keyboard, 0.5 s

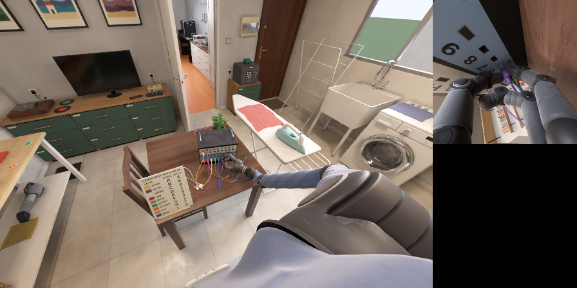R 43 919 785, -82 7 56, -29 80 -53, 0, tips 0 -13 168, 15 12 176, -15 -25 119. Base. Camera 1736, 0 69 72, 100 0 0

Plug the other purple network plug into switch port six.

> a1 w3
